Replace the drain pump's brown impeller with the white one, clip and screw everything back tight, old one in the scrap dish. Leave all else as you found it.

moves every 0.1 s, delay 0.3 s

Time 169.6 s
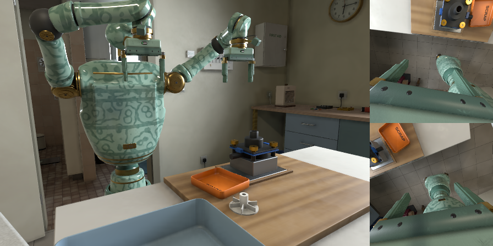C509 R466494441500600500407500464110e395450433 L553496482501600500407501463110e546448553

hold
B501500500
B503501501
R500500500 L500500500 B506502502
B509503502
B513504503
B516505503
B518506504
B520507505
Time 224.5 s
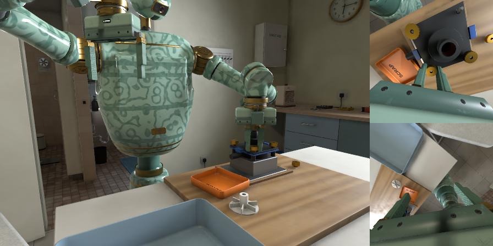C509 R461494379500600500403500524110e390450382 L553548418500600500599500488024e581510482

L500499500500444500500
L500498500500444500500
L500498500501445501500
L500498500501445501500e503492498
L500498500500444500500
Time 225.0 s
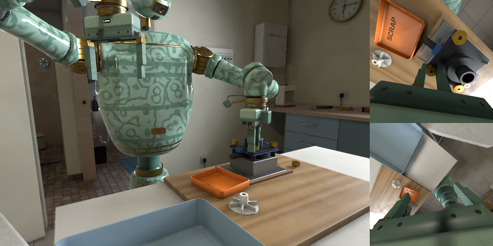C509 R460494379500600500403500524110e390450382 L552548418500600499554500584024e584504482

L500498500500444500500
L500498500500444500500
L500498500501444500500
L500498500501444500500
L500498500500445501500e502493499
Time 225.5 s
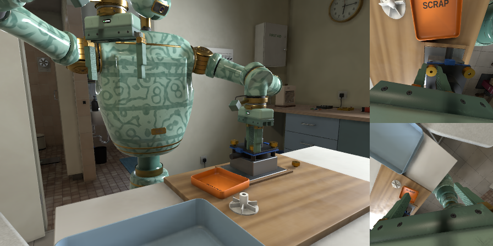C509 R461494379500600500403500524110e390450382 L553548418500600500457500590024e586499481

L500498501500444501500
L500498501500444501500
L499498501500445501500
L499498500500444501500
L499498500500444501500
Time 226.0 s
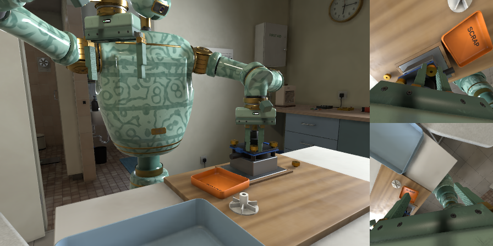C509 R461494379500600500403500524110e390450382 L553548417500600500402500520024e587495480

L499498500500445501500
L499498500500444501500e501495499
L499498500500445501500
L498498500500449501500
L498498500500466501500
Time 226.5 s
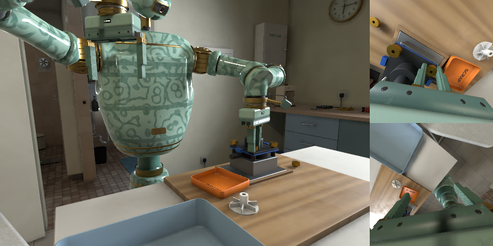C509 R461494379500600500403500524110e390450382 L553548418501600500440500420024e588490479

hold
hold
hold
L499499500500500500500
hold
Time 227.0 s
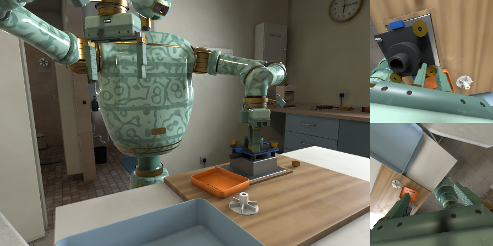C509 R461494379500600500403500524110e390450382 L553548418500600500506500400024e589488479

hold
hold
L499499500500523500510
L498498499499546500506
L499499500500556500500
L500500501500556500500
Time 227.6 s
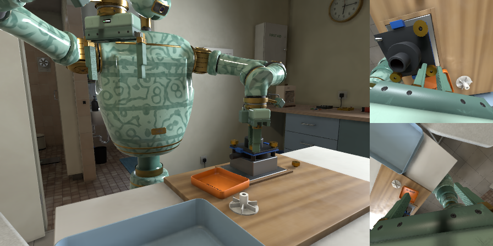C509 R461494379500600500403500524110e390450382 L553548418500600500507500400024e589488479

L500500501500556500500
L500500501500555499500
L500500501500555499500e498510501
L500499500499555500500
L500500500500555500500
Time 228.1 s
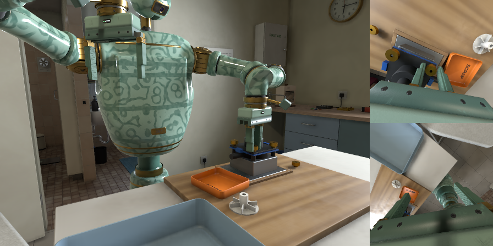C509 R461494379500600500403500524110e390450382 L553548418500600500417500444030e588491480

L500500501500555499500
L499500501500555499500
L500499501500556500500e497511503
L500500500500556500500
L500500500499555500500
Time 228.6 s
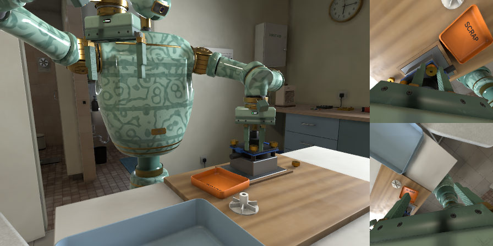C509 R461494379500600500403500524110e390450382 L553548418500600500408500540030e587495480

L500500501499554500500
L500499501499555499500
L500500501500555499500
L500500500500555499500e495511501
L500500500500555500500
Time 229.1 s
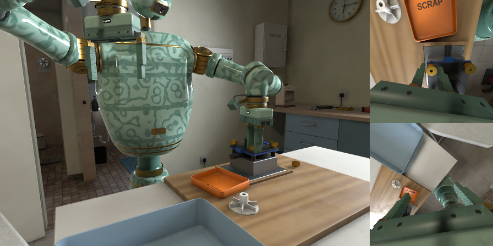C509 R461494379500600500403500524110e390450382 L553548418499600500486500599030e586500481

L500500501499555500500
L500500501499555500500
L500500501499556500500e494512501
L500499500500555500500
L500500501500556499500
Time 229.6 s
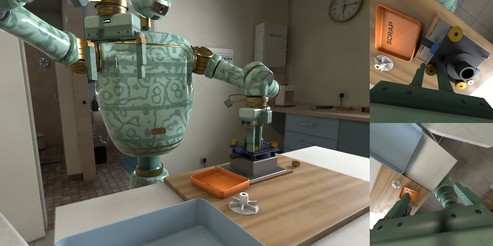C509 R461494379500600500403500524110e390450382 L553548418500600500577500564030e583505482

L500500501499554499500e493512501
L500500501499555500500
L500500501500555500500
L500500500500547500487
L500500500500509500500e497504500
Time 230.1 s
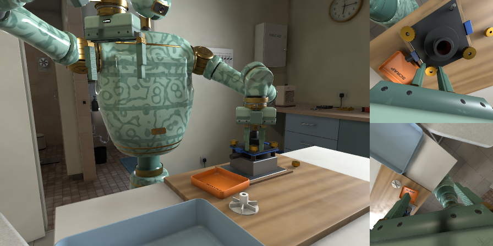C509 R461494379500600500403500524110e390450382 L553548418500600500595500468030e580511482

L499499500500469500500
L499499500500448500500
L500499500500444500492
L500499500500444500500e507489499
L500499499500445500500
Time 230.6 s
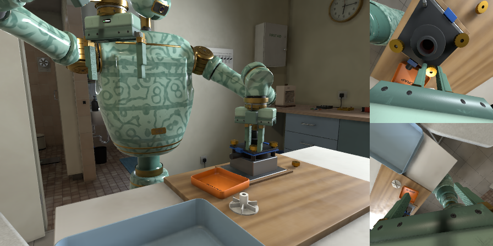C509 R461494379500600500403500524110e390450382 L553548418500600500588500452024e579513482

L500499499501445501500
L501499499500444501500
L501499499500444500500e504491500
L501498499500444500500
L501498499500445500500
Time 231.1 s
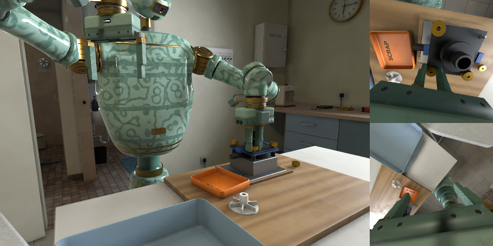C509 R460494380500600500403500524110e390450382 L552548418500600500587500550024e583507482

L501498499500444500500
L502498500501444500500
L502498500501444500500e503492499
L502498500500444500500
L501498500500444500500
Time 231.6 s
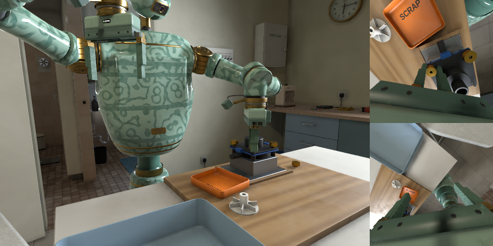C509 R460494379500600500403500524110e390450382 L552548418500600499503501600024e585501481

L501498501500444500500
L501498501500444500500
L501498501501445501500
L501498501501445501500
L500498501500444501500
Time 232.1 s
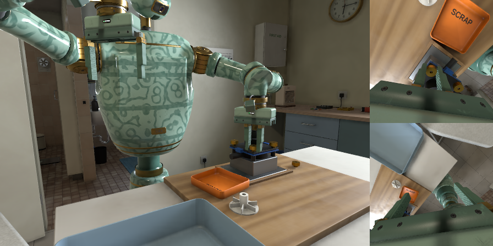C509 R461494379500600500403500524110e390450382 L553548417500600499416501554024e586497481

L500498501500445500500e502494499
L500498501500444501500
L499498501500445501500
L499498501500445501500
L499498501500445501500
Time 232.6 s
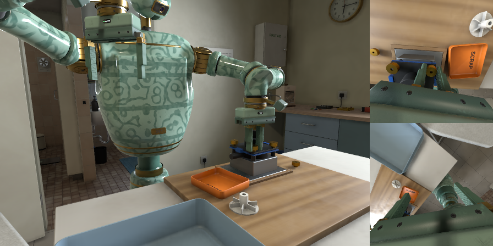C509 R461495379500600500403500524110e390450382 L553548417500600499410500457024e588492480

L498498501500445501500
L498498500500448501500
L498498500500467501500
L498498500500488501500
hold
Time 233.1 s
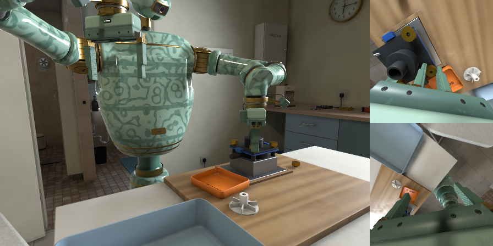C509 R461494379500600500403500524110e390450382 L553548418501600500489500401024e589488479

hold
L499499500500500500500
hold
hold
hold
L500499500500500500500
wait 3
L499499500500504500510
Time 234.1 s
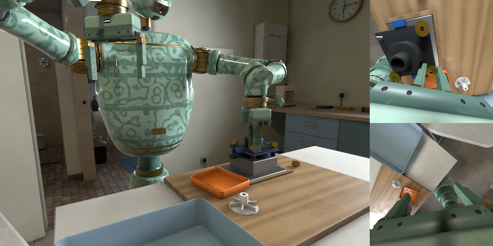C509 R461494379500600500403500524110e390450382 L553548418500600500510500401024e589486479

L499499500500524500506
L498498500500544500500
L499499500500554500500
L499500501500556500500
L500500501500556500500
L500500501500555500500
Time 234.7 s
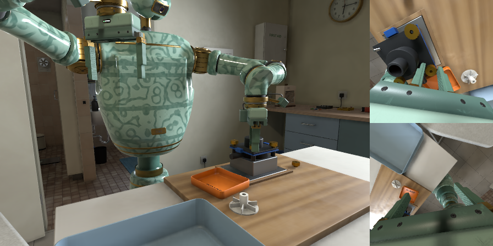C509 R461494379500600500403500524110e390450382 L553548418500600500488500401030e589487479

L500500500500556500500
L500500500499556499500e498511502
L500499500499556499500
L500500501500556499500
L500500501500555500500
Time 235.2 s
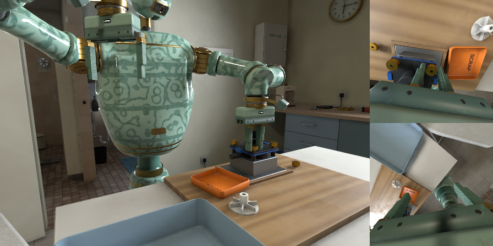C509 R461494379500600500403500524110e390450382 L553548418500600500405500468030e588491480

L499500501500555500500
L500499501500555499500e497510501
L500500501500555499500
L500500500499556500500
L500499500499556500500
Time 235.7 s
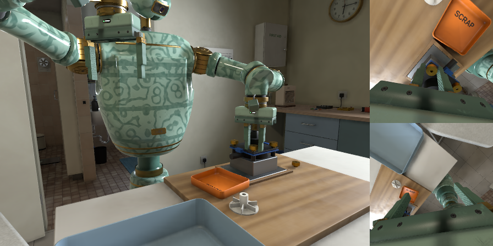C509 R461494379500600500403500524110e390450382 L553548418500600500424500564030e587496481

L500500501500556499500
L500500501500557499500e495511501
L500500500499556500500
L500500500499555500500
L500500501500555499500
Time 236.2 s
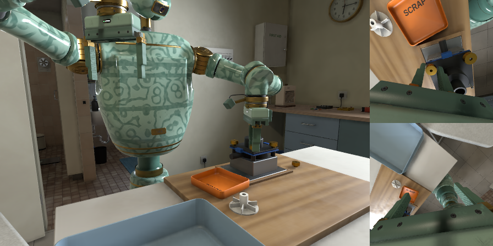C509 R461494379500600500403500524110e390450382 L553548418500600500515500599030e586500481

L500499501500555500500
L500499500499555500500e494512502
L500500501499555500500
L500500501500555500500
L500500501500556500500e493512500
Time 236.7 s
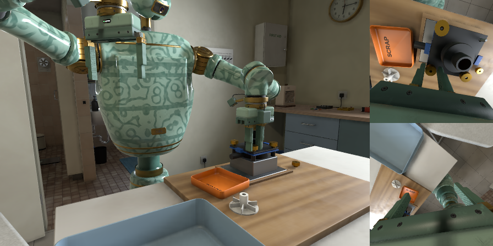C509 R461494379500600500403500524110e390450382 L553548418500600500592500539030e583505482

L500500500499556500500
L500500501499548500487
L500499500500510499500
L500500500500470499500
L500499500500448500500e506491500
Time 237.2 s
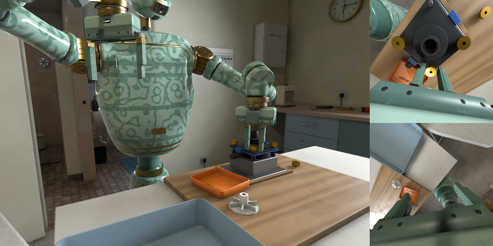C509 R461494379500600500403500524110e390450382 L553548418500600500581500442030e580512482

L500499500500444500492
L500499499500444500500
L501499499500444500500
L501499499501444500500
L501499499501444500500e504491499
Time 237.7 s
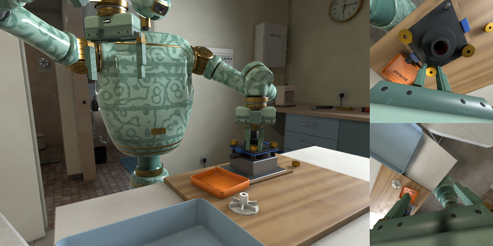C509 R460494379500600500403500524110e390450382 L553548418500600500598500481024e581509482

L502499499500443500500
L502499499500444500500
L502499499500445500500
L502499499500444500500
L503499500500443500500
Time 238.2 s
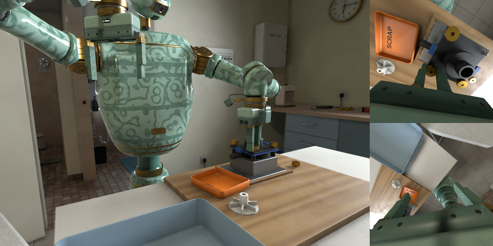C509 R460494379500600500403500524110e390450382 L552548418500600500567500574024e584504482

L503499500500444500500e503493499
L503499500501444500500
L503499501501444500500
L502499501501444500500
L502499501501443500500
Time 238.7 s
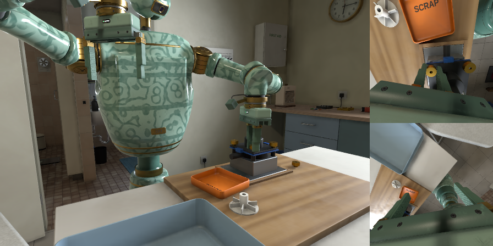C509 R460494379500600500403500524110e390450382 L552548417499600499472500596024e586499481

L502499502501444500500
L501499502501444500500
L501499502501444500500
L501499502501445501500e501494500
L500499502500445501500
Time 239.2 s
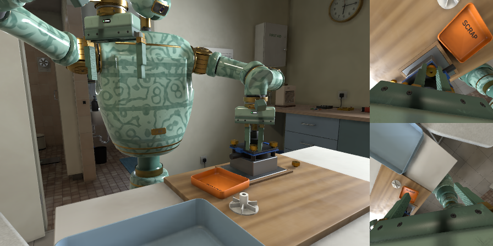C509 R461494379500600500403500524110e390450382 L553548417500600499404500526024e588494480

L500499502500444501500
L499499502500443501500
L499499502500443501500
L498499501500444501500
L498498501500448501500
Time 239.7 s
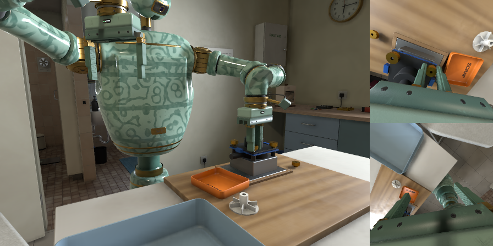C509 R461494379500600500403500524110e390450382 L553548417500600499427500432024e588490480

L498499501500468501500
L498499500500487501500
hold
hold
L498499500500523501510
